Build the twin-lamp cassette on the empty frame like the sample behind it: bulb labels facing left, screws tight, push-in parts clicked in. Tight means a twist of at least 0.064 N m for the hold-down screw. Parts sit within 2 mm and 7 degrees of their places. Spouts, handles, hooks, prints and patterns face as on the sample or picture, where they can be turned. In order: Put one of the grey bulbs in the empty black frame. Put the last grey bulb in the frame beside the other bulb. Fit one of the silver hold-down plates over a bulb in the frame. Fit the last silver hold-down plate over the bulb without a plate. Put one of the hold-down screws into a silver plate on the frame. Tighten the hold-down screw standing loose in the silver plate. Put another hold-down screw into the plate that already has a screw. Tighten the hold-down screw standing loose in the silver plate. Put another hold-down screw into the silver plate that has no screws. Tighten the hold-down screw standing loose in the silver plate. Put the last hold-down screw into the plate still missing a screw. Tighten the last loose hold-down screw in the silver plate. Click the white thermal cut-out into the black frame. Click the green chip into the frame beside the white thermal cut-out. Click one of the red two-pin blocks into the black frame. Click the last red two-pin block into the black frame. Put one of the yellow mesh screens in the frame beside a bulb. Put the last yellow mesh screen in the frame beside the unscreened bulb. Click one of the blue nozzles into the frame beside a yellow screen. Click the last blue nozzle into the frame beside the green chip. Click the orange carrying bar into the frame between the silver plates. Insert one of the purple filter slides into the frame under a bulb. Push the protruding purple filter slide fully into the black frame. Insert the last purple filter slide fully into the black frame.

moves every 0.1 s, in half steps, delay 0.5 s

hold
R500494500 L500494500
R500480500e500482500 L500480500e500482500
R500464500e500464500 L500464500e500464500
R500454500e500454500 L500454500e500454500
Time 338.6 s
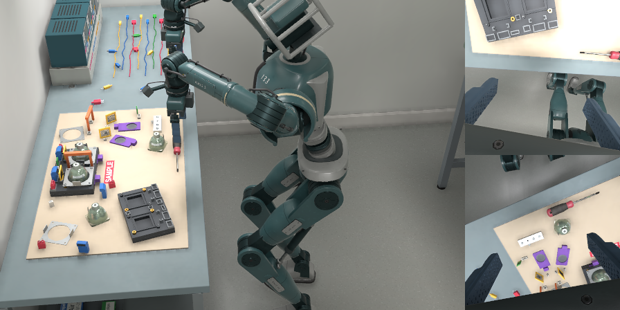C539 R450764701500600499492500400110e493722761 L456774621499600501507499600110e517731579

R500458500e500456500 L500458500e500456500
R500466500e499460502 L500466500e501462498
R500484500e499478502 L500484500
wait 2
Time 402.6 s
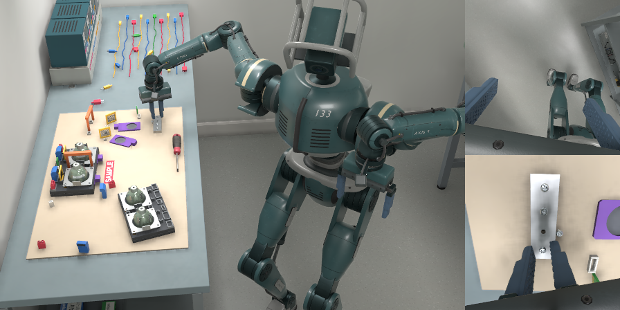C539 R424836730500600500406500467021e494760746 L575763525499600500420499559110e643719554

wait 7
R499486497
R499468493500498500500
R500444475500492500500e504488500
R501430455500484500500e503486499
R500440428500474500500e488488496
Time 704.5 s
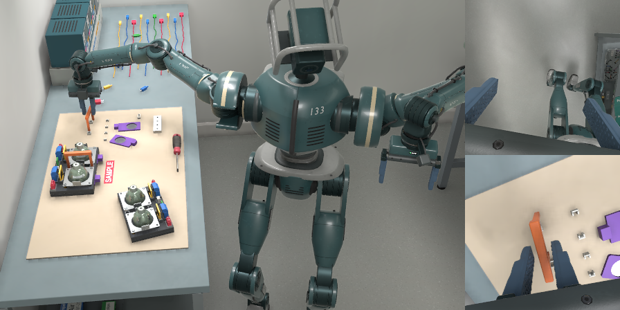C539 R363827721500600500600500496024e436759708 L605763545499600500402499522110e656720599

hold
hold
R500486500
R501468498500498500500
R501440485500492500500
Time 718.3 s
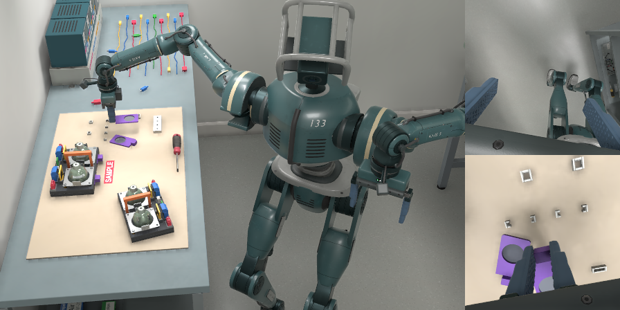C539 R387821706499600500488499599019e458747716 L582763519499600500412499547110e646720558

R503500375500492500500e452524463
R503502375500492500500e449532459
R502500374500494500500
R502500374498494499500
R502502374498492499500
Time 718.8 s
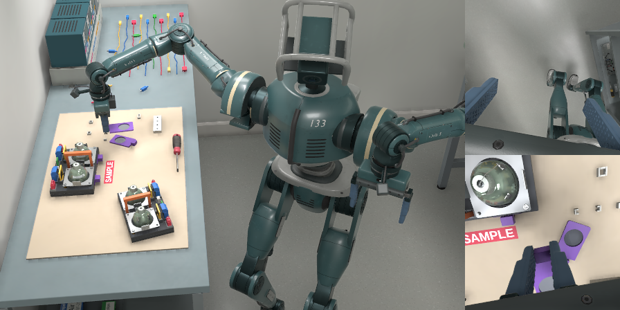C539 R387815671500600500481499598019e450748709 L582763519499600500412499547110e646720558

R502500374500492500500
R503500375500492500500
R502500377499494502500
R502500381499494502500
R503500397500494500500
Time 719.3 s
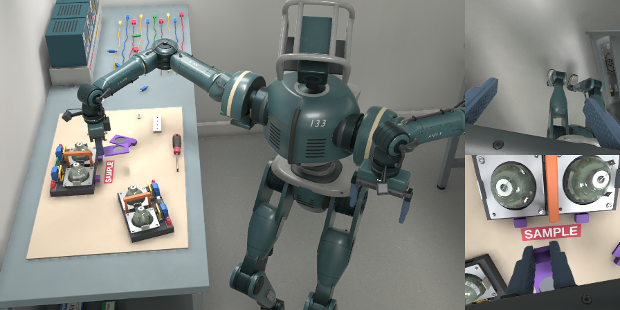C539 R387815638500600500475500597019e435759696 L582763519499600500412499547110e646720558

R503500418500494500500
R502500445
R502500467
R500500484500498500500
hold
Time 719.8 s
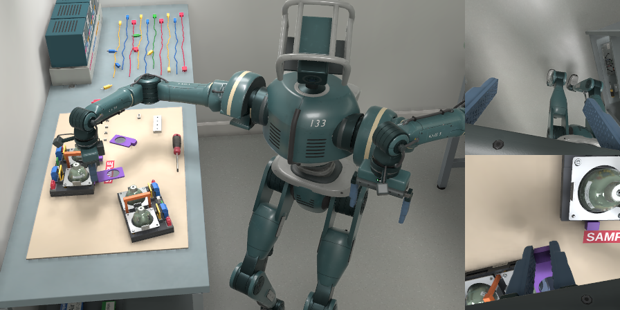C539 R388815610500600500470500595019e425778670 L582763519499600500412499547110e646720558

hold
hold
hold
hold
hold
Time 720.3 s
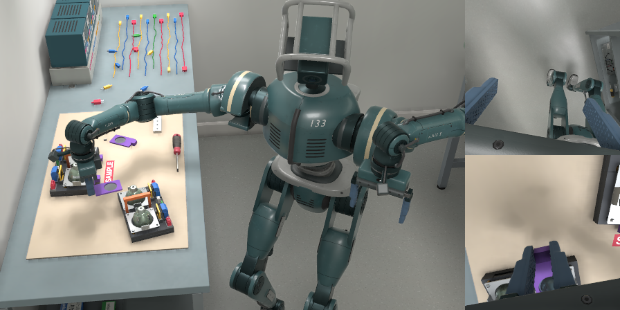C539 R388815600500600500467500594019e424781661 L582763519499600500412499547110e646720558

hold
R496508500
R490516497
R483530493
R481542492499500502500
R487556495
R494564499
R499562502
R500552500
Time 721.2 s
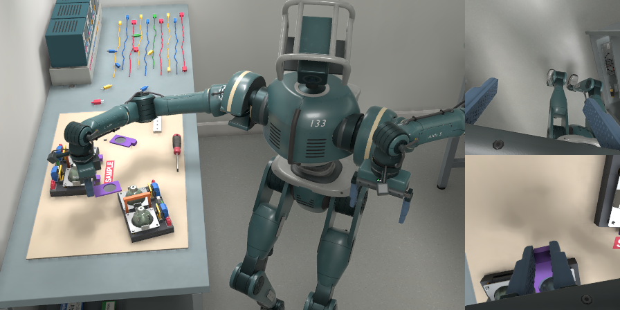C539 R386817599500600500467500594019e424782660 L582763519499600500412499547110e646720558

R500534500
R500520500
R502508501
R506504501
R508500502
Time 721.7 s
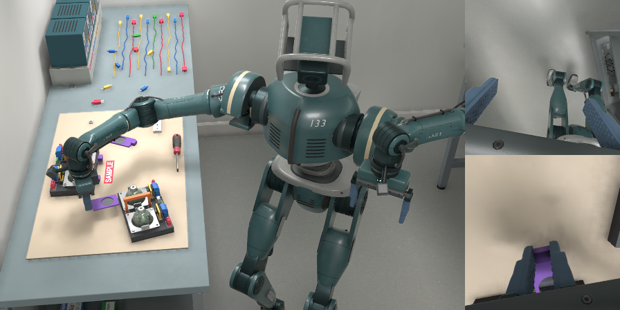C539 R384832599499600500467500594019e425786661 L582763519499600500412499547110e646720558

R505500503
R505500503
R506502501
R506502501
R508502502
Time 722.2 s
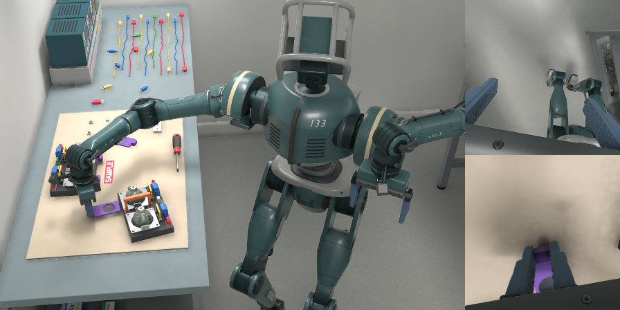C539 R385836599499600500467500594019e425786662 L582763519499600500412499547110e646720558

R510500503
R510500503501500498500
hold
R504502500
hold
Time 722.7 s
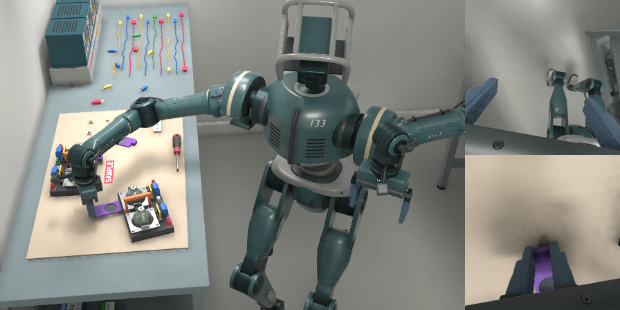C539 R386836599499600500467500594019e425786663 L582763519499600500412499547110e646720558

hold
R500500500
R496498498
R493496496
R490494497
R494486499
R498476499
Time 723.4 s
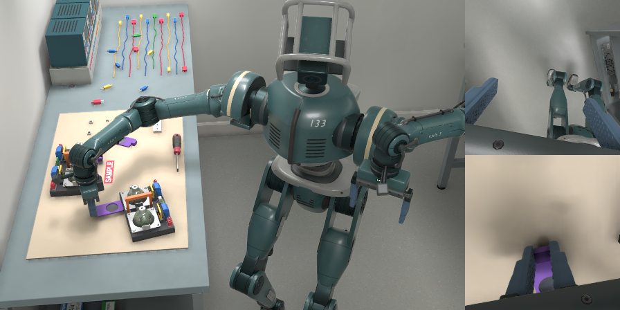C539 R386836599499600500467500595019e425786663 L582763519499600500412499547110e646720558

R501456498
R501438498
R500426500
R500428500
R500446500
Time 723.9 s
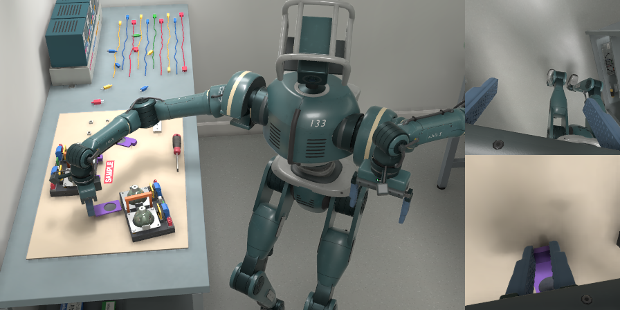C539 R385833599499600500467500594019e425786662 L582763519499600500412499547110e646720558

R500466500
hold
R500496500
hold
hold
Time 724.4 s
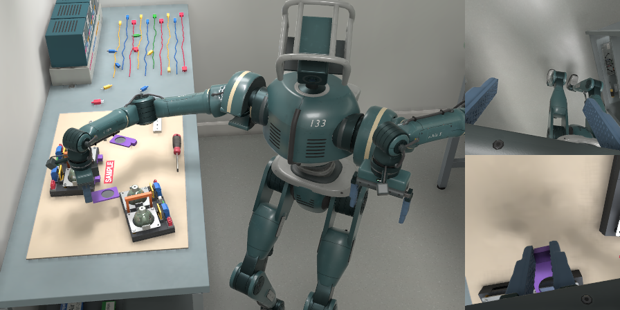C539 R385817599499600500467500594019e424781660 L582763519499600500412499547110e646720558

R501506503500502500500
R500516504500504500500
R500532504
R500544500
R500558500
R500564500
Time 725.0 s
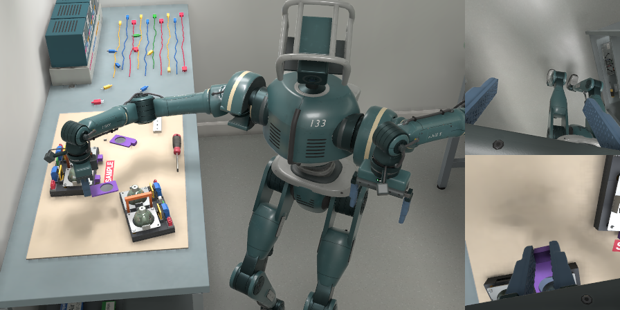C539 R385816599499600500468500595019e424781660 L582763519499600500412499547110e646720558

R499562502
R500552500
R500538500
R502522501
R504510502
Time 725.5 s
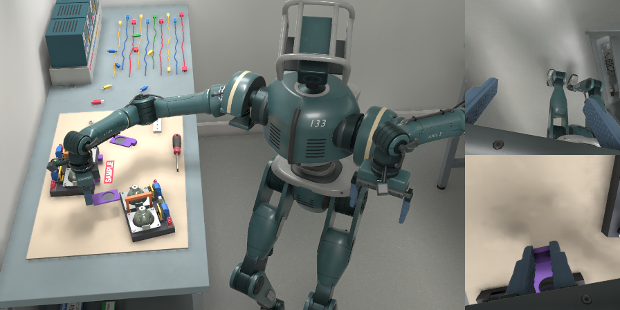C539 R385828599499600500469500595019e424784662 L582763519499600500412499547110e646720558

R506502501
R506500501
R505500503
R504500502
R504500502
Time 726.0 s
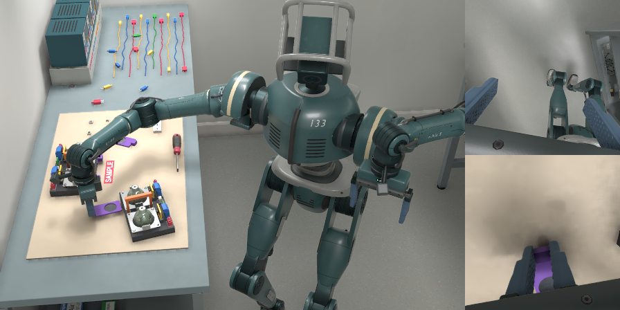C539 R385836600499600500469500595019e425786663 L582763519499600500412499547110e646720558

R506502501
R508502502
R510502503
R508502502
hold
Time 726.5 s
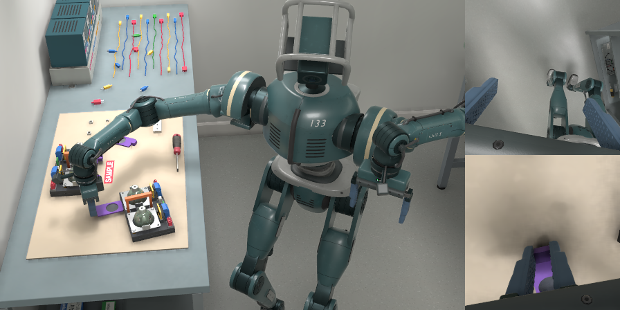C539 R386836600499600500469500595019e425786664 L582763519499600500412499547110e646720558

hold
R501498498
R496494498
R493492496
R490492497
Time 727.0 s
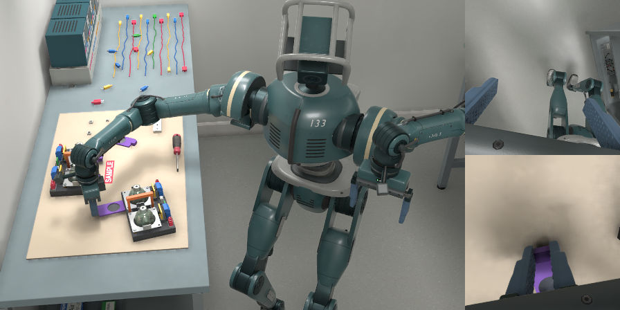C539 R387837600499600500469500595019e425786665 L582763519499600500412499547110e646720558

R495486497
R498476499
R500456500
R500438500
R500426500
R500428500
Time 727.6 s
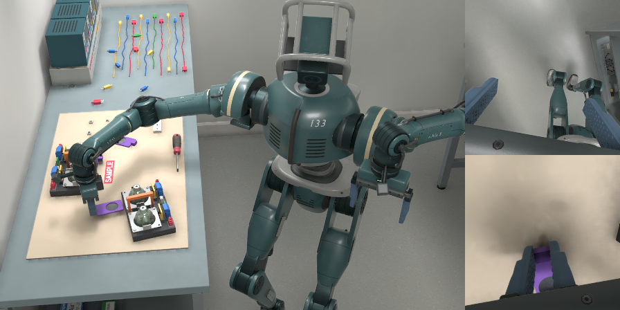C539 R386834600499600500469500595019e425786663 L582763519499600500412499547110e646720558

R502446501
R503468499
R500486500
hold
R500500500
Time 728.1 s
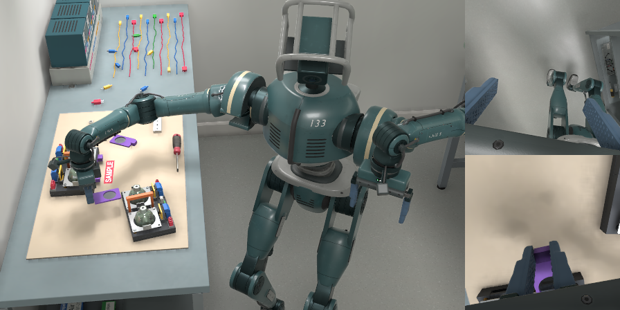C539 R386818600499600500469500595019e424782662 L582763519499600500412499547110e646720558

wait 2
R500500500
R499502502
R498508504500504500500
R498522504
R499536502
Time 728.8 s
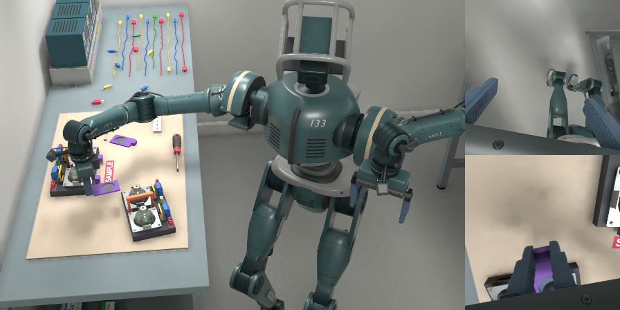C539 R386815600499600500469500595019e424781661 L582763519499600500412499547110e646720558

R499550502
R500560500
R500562500
R500556500
R500542500
R500528500
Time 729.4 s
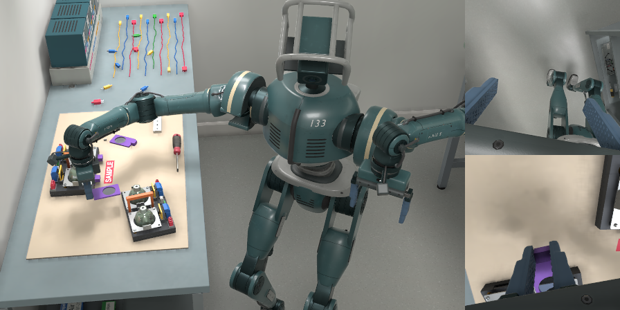C539 R386824600499600500471500596019e424782663 L582763519499600500412499547110e646720558

R502516501
R504506500
R506500501
R505498503
R505500503
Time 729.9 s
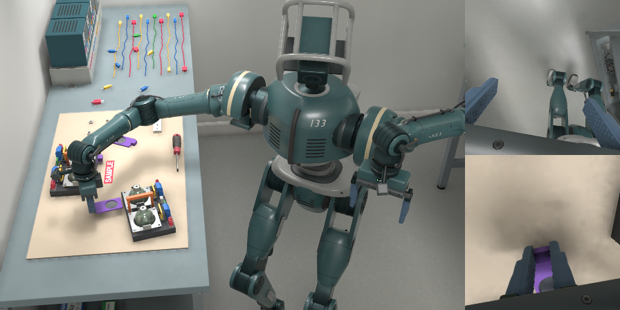C539 R386835600499600500470500596019e425786664 L582763519499600500412499547110e646720558

R505502503
R506502501
R506500501
R505500503
R505500503
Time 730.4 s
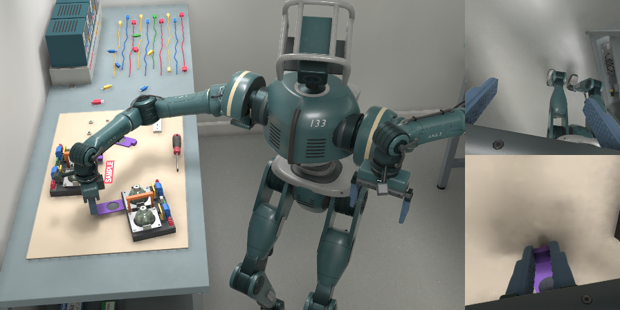C539 R387836601499600500470500596019e425786665 L582763519499600500412499547110e646720558

hold
hold
hold
R506500501
R512500504
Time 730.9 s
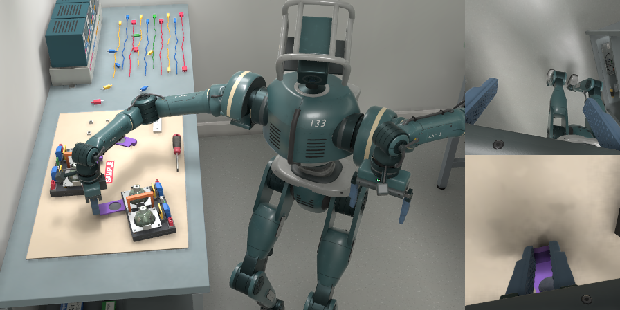C539 R389836601499600500471500596019e425785666 L582763519499600500412499547110e646720558

R520500506
R525500509
R533500511
R536500513
R536500513
R531500510
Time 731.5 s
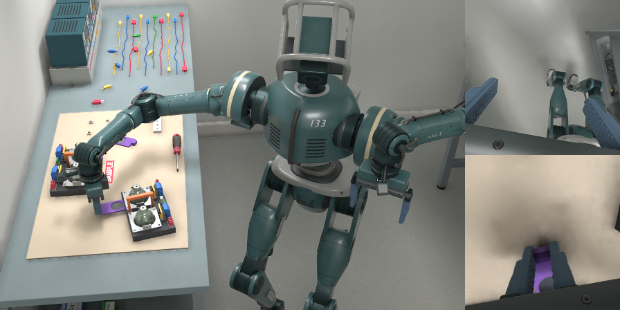C539 R392836602499600500470500596019e426785668 L582763519499600500412499547110e646720558

R524500506
R513500505
R506500501
hold
hold
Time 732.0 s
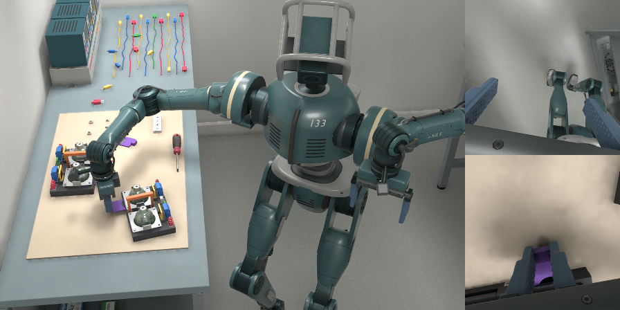C539 R400836604499600500470500595019e426782674 L582763519499600500412499547110e646720558

R500500500
R500500500500502500512
hold
hold
hold
hold
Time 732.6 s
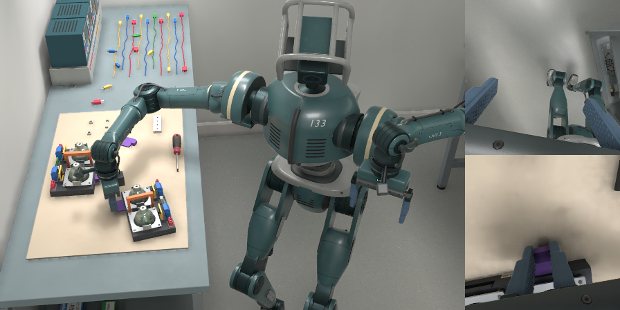C539 R402836605499600500470500595019e427781675 L582763519499600500412499547110e646720558

R502502501
R505502503
R512502504
R517500507500498500500
R519502508
R519502508
R513502505
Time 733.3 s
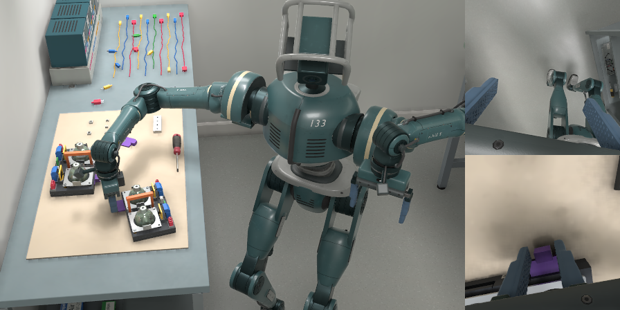C539 R402836605499600500471500596031e427781676 L582763519499600500412499547110e646720558

R508500502
hold
R502500501
hold
hold
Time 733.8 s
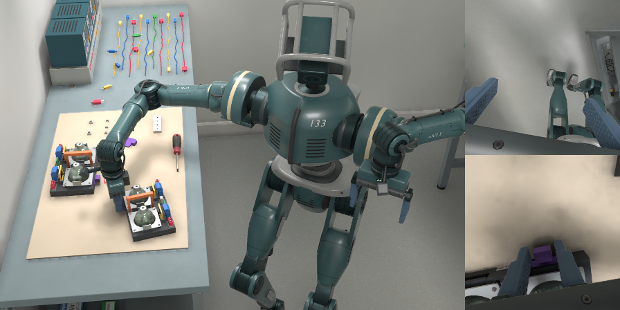C539 R406837607499600500470500595031e427779678 L582763519499600500412499547110e646720558

R500484500
R500464500
R503436506500494500500
R507418517500486500529
R512422541500466500500
R520442565500446500500
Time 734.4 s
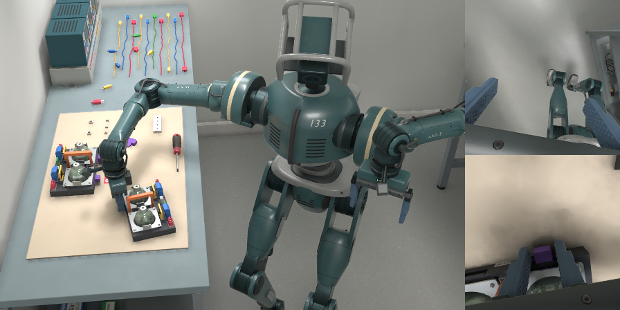C539 R407836607499600500470500595031e427778679 L582763519499600500412499547110e646720558

R528468592500424500500e546402588
R530488609500410500500e568390598
R525498620500402500500e583400592
R517500620500398500500e588418581
R510502621501396498500e588442569
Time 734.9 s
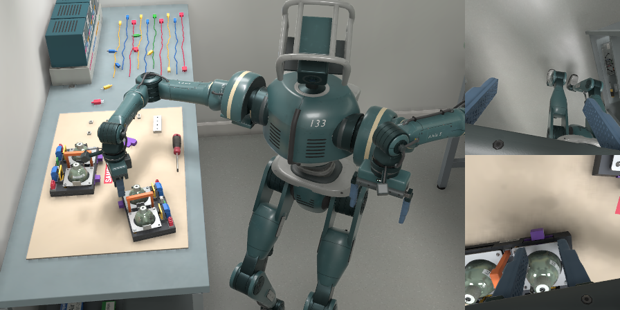C539 R409820612499600500455499589048e430768687 L582763519499600500412499547110e646720558

R504504620501396498500e587460562
R497514621500398500500e582480555
R491524620500398500500e570494547
R483540620502398501500e555506536
R476550617502400501500e541516529
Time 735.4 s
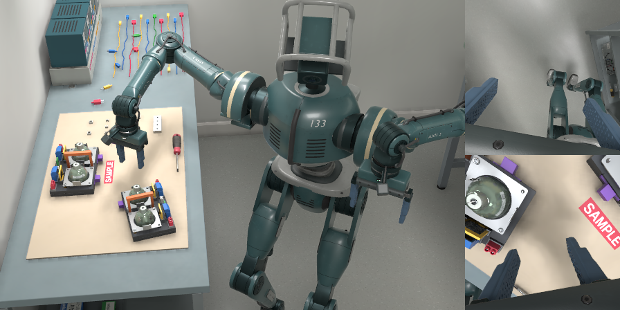C539 R415817641499600500404499527060e450745709 L582763519499600500412499547110e646720558

R472554608503408499500
R472550594503420499500
R478538570502440501500
R485524544502460501500
R491510520502480501500
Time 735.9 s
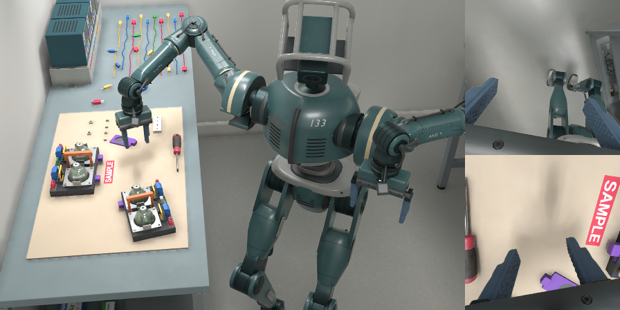C539 R413825675499600499424499435060e467744720 L582763519499600500412499547110e646720558

hold
hold
hold
hold
hold
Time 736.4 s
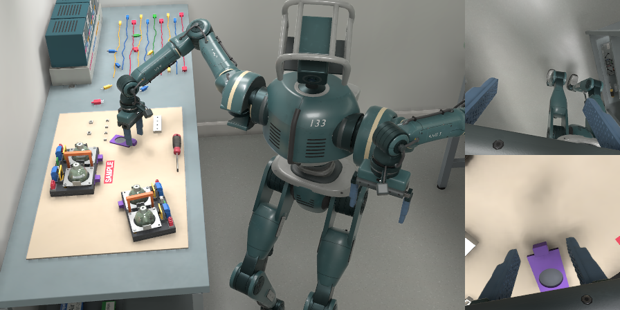C539 R408833691500600500461500408060e469748722 L582763519499600500412499547110e646720558

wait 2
R500504500500500500472
R498510499
R498518499
R500524500
R502522501
R500514500
hold
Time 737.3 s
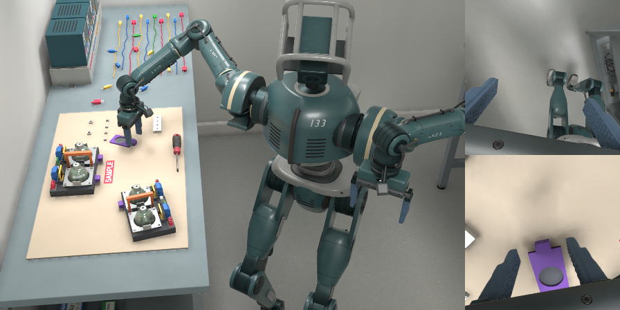C539 R408834691500600500462500407050e468748722 L582763519499600500412499547110e646720558

hold
R500500500500500500479
hold
hold
hold
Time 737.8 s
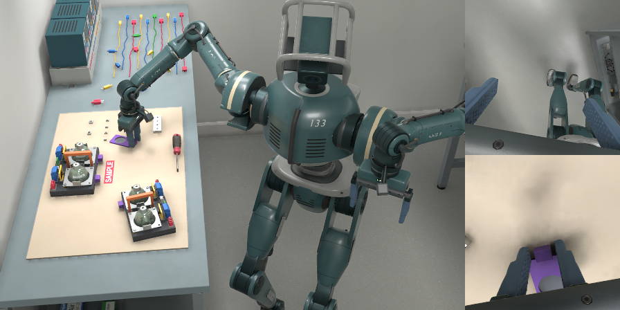C539 R408839691500600500462500407032e467749721 L582763519499600500412499547110e646720558

hold
hold
R499488497
R498470492500504500500e509500505
R489442478500514500500
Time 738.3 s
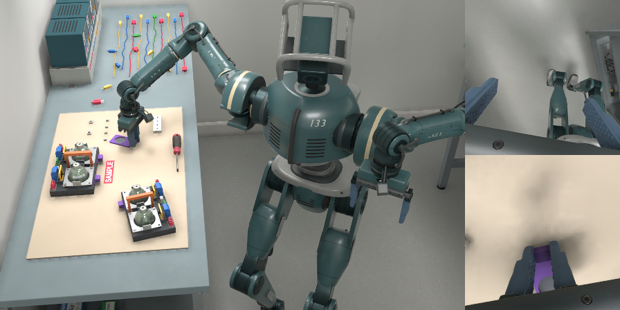C539 R408839691500600500462500407019e467749721 L582763519499600500412499547110e646720558

R480420460500526500500
R471412435500540500500
R466420416500554500500
R461442395500566500500
R460466384500572500500
R463486378500576500500e422526447
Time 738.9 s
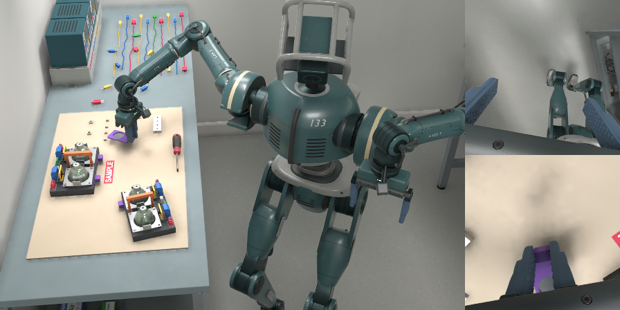C539 R405825685500600501450500413019e467747721 L582763519499600500412499547110e646720558

R467496378499578502500e422540442
R475502380499576502500
R479502378499578502500
R486502377500578500500
R491500377500576500500
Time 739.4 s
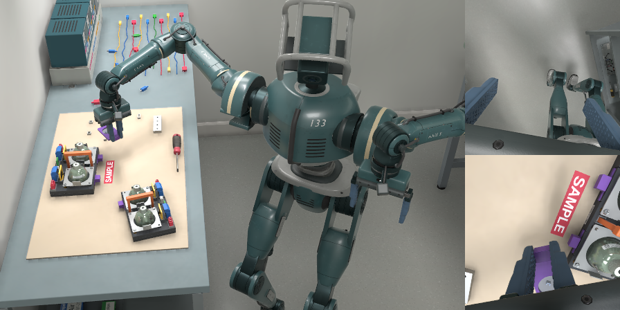C539 R396814660500600501413501451019e450748710 L582763519499600500412499547110e646720558

R498500376500576500500
R503500375499578502500
R509500373499578502500
R513500373500576500500
R519498374500576500500
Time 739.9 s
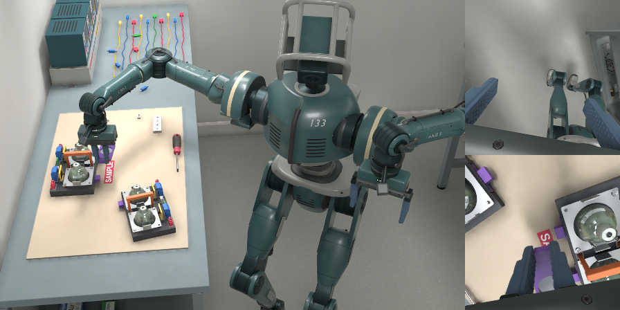C539 R391815625500600501403500524019e432764691 L582763519499600500412499547110e646720558

R523500381502572501500e493512390
R523498397501562503500
R521498418499550502500
R517502443497536501500e503496456
R509502466500522500500e502488476
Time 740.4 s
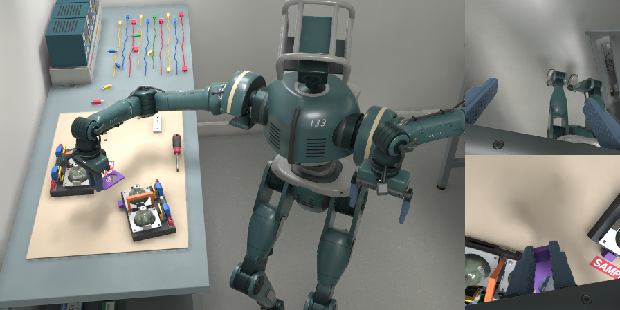C539 R393815597500600500435500576019e424782661 L582763519499600500412499547110e646720558

R504502484500510500500
hold
R500500500
hold
hold
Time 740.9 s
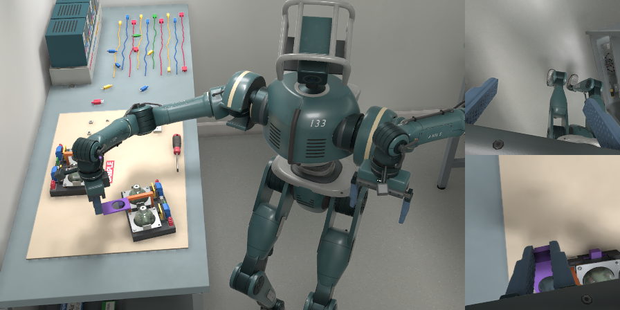C539 R397815577500600500470500596019e424780644 L582763519499600500412499547110e646720558

hold
R494506499
R488516498
R484532496
R482544495
R487556495
R495564497
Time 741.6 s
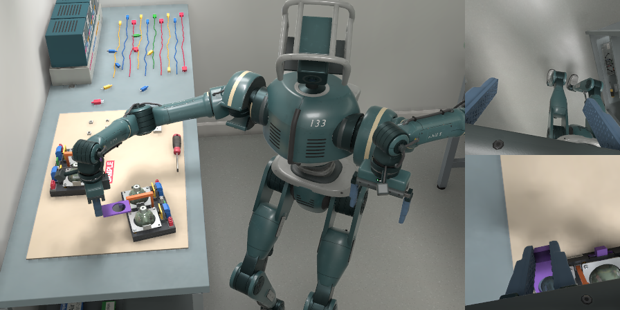C539 R397815577499600500471500596019e424780643 L582763519499600500412499547110e646720558

R498562499
R500552500
R500536500
R500520500
R504510502
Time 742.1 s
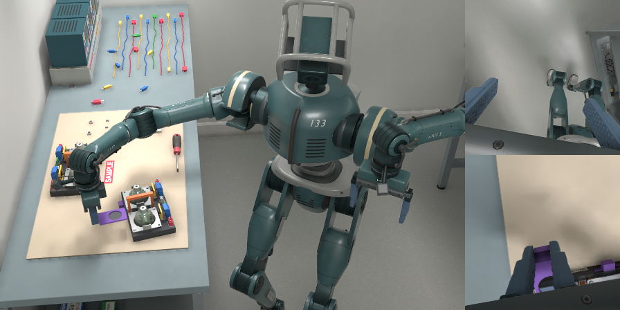C539 R394827576500600500470500596019e425784642 L582763519499600500412499547110e646720558

hold
R506500501
R506498501
R505500503
R505500503
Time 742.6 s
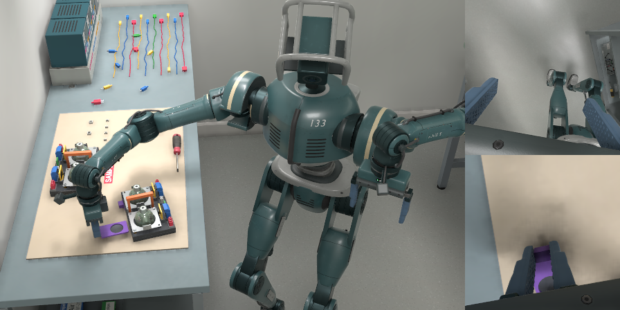C539 R394836576500600500470500596019e426787643 L582763519499600500412499547110e646720558

R505502503
R506502501
hold
R504500502
R504500502
